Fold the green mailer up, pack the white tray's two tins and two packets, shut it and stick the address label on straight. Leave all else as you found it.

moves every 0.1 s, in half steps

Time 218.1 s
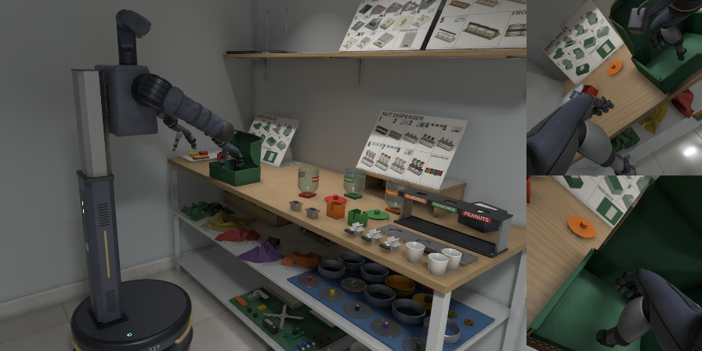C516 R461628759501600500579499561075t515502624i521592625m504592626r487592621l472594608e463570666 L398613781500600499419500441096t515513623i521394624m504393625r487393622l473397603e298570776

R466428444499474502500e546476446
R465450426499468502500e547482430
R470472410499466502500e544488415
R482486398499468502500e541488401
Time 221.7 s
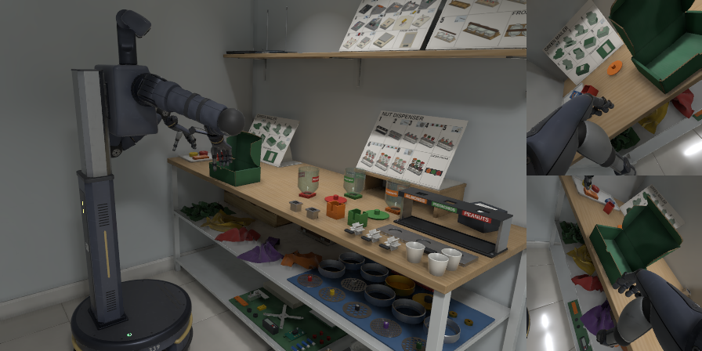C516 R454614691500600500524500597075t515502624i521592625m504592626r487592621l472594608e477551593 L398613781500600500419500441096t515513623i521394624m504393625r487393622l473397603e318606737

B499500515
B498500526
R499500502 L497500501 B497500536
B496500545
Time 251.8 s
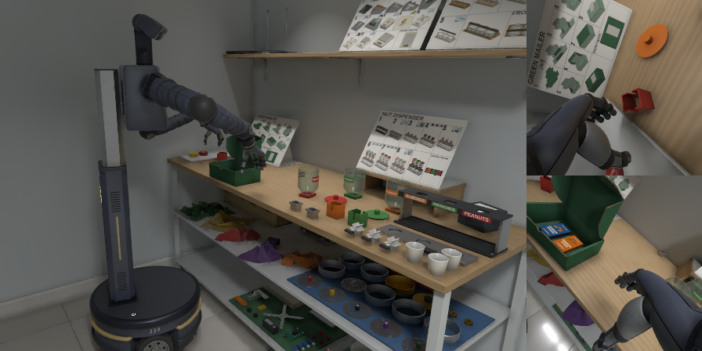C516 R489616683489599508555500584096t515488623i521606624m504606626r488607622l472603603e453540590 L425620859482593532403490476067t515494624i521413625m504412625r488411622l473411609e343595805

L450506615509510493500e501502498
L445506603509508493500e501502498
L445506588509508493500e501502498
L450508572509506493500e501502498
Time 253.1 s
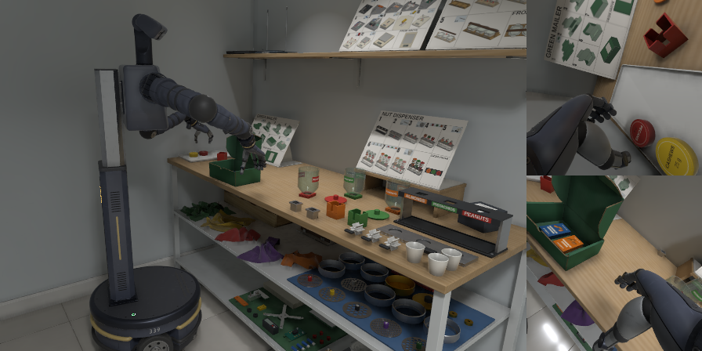C516 R489616683489599508555500584096t515488623i521606624m504606626r488607622l472603603e453540590 L407625891493591542401500483067t515494624i521413625m504412625r488411622l473411609e344595805

L497562517
L499554509
L501546503
L500536500e512508491
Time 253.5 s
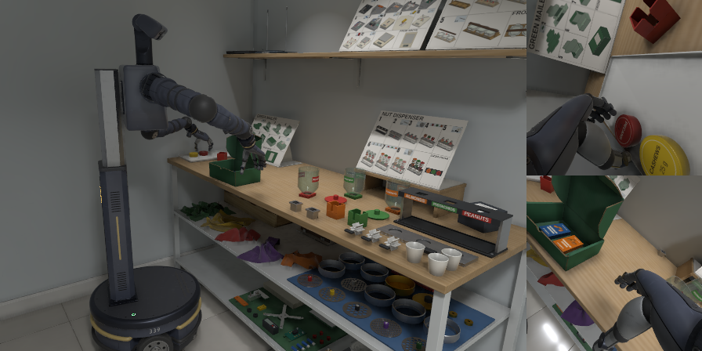C516 R489616683489599508555500584096t515488623i521606624m504606626r488607622l472603603e453540590 L407638893493591541401500483067t515494624i521413625m504412625r488411622l473411609e346595804

L500526500
L500520500
L500510500
hold
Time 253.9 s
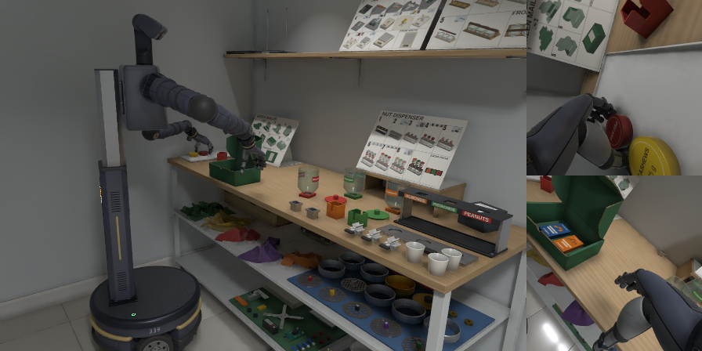C516 R489616683489599508555500584096t515488623i521606624m504606626r488607622l472603603e453540590 L407642893493591542401500483067t515494624i521413625m504412625r488411622l473411609e347596803

hold
Lt500492500i500509500m500508500r500508500l499506500
Lt500498500i500502500m500501500r500507500l499505500
Lt500492500i500505500m500502500r500506500l499505500
Lt500496500i500505500m500505500r500504500l500502499
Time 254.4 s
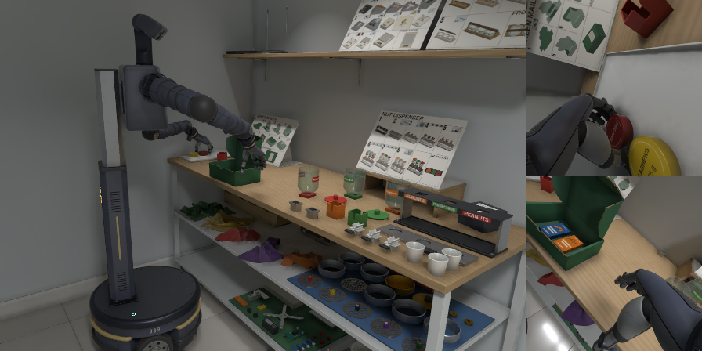C516 R489616683489599508555500584096t515488623i521606624m504606626r488607622l472603603e453540590 L407642893493591542401500483059t515490625i521417625m504415625r488418622l472417609e347596803

Lm500505500r500505500l500504500
Lt500501500i501500500m500505500
Lt500499500i500501500m499500500r500504500l500504500
Lt500491499i500504500m500501500
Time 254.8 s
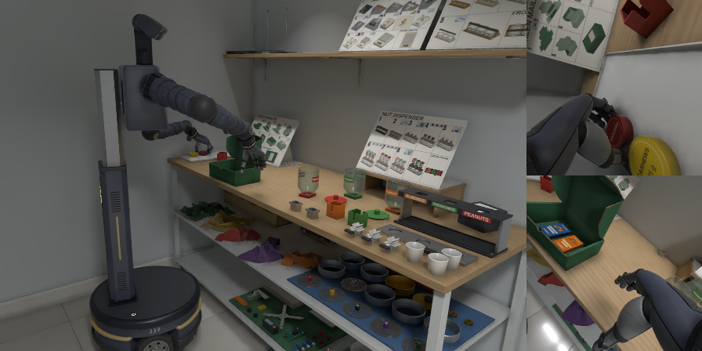C516 R489616683489599508555500584096t515488623i521606624m504606626r488607622l472603603e453540590 L407642893493591542401500483055t515489625i521419625m504420625r488423622l473421609e347596803

Lt501484498i500508499m500503499
Lt501482497i500509499m500504499
Lt501484498i500510499m500505499
L500476500t501483498i499512499m500507499r500502500l500502500
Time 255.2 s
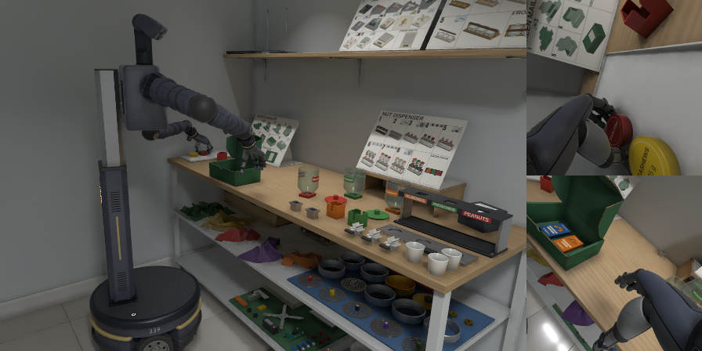C516 R489616683489599508555500584096t515488623i521606624m504606626r488607622l472603603e453540590 L406642893493591542401500483051t515485624i521419625m504420625r488425622l473423609e347596803

L500434500
L504412486
L508418460
L511442434
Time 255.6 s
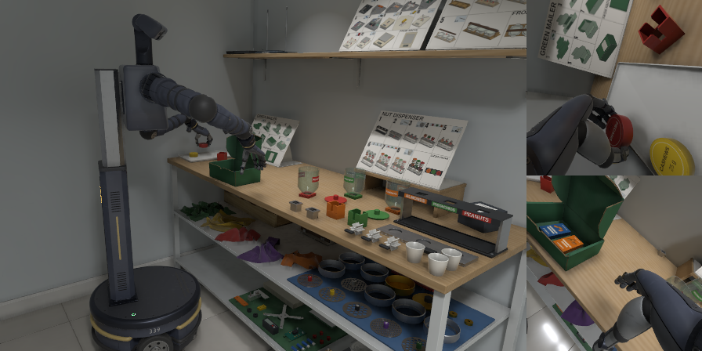C516 R489616683489599507555500584096t515488623i521606624m504606626r488607622l472603603e453540590 L407626889493591542401500483051t515486624i521420625m503421625r488427622l473424609e344595803

L516470414e487528452
L521490403
L520496400
L520496400
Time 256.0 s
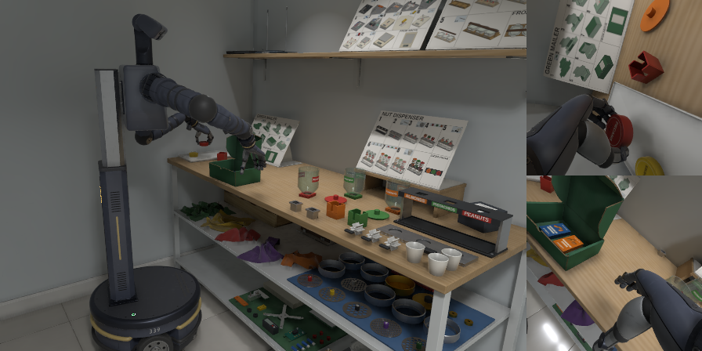C516 R489616683489599507555500584096t515488623i521606624m504606626r488607622l472603603e453540590 L411622869493590542401500483051t515486624i521420625m503421625r488427622l473425609e340602792

L520496400
L520496400e498524441
L520494400e502522438
L520494400e501518440
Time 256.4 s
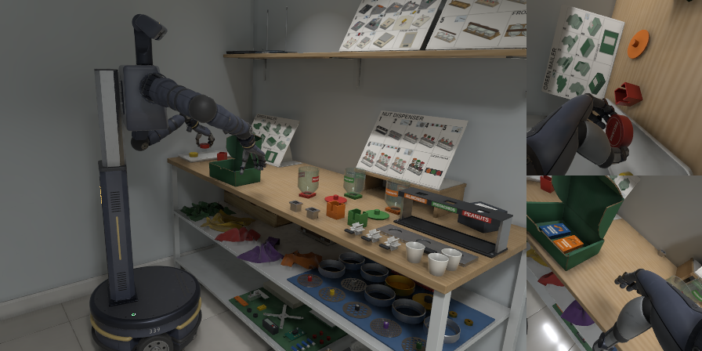C516 R489616683489599507555500584096t515488623i521606624m504606626r488607622l472603603e453540590 L416621846493590542401500483051t515486624i521420625m503421625r488427622l473425609e339607778

L519494402e498512445
L519494402e485504463
L521494403e474496482
L520496400e478498482
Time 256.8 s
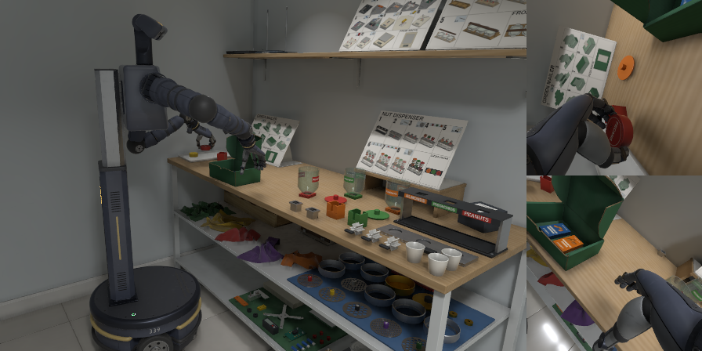C516 R489616683489599508555500584096t515488623i521606624m504606626r488607622l472603603e453540590 L420619824493590542401500483051t515486624i521420625m503421625r488427622l473425609e336608770

L520496400e485500482
L522496401e492500486
L522496401e498500496
L524498402e506502501
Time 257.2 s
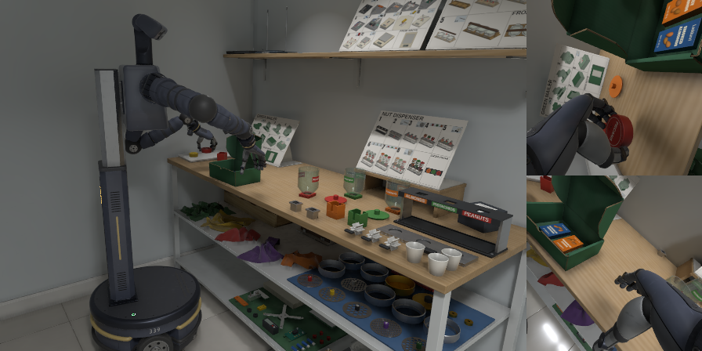C516 R489616683489599508555500584096t515488623i521606624m504606626r488607622l472603603e453540590 L424619805493590542401500483051t515486624i521420625m503421625r488427622l473425609e334608766

L524500402e514504499
L525500403e523506500
L526500402e534508502
L533500403e549510511
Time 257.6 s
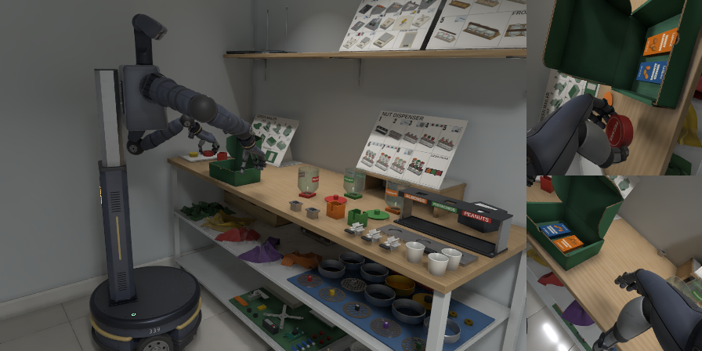C516 R489616683489599508555500584096t515488623i521606624m504606626r488607622l472603603e453540590 L430619783493590542401500483051t515486624i521420625m503421625r488427622l473425609e339609766

L539500407e568508520
L550502416e579508505
L561502422e582510472
L571502428
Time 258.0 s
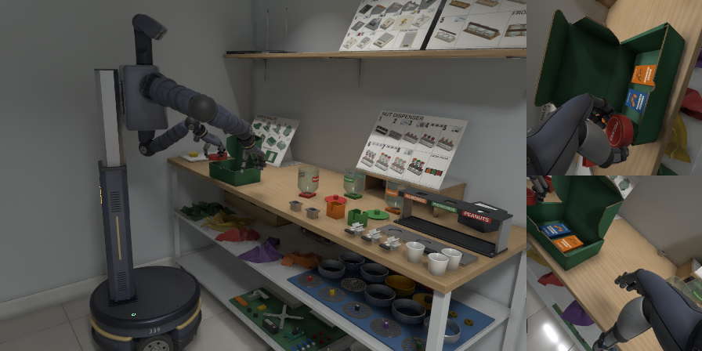C516 R489616683489599507555500584096t515488623i521606624m504606626r488607622l472603603e453540590 L441619761493590542401500483051t515486624i521420625m503421625r488427622l473425609e356611766

L579502435500502500500
L587504452
L593506474498502499500e585484490
L586506489e584480523
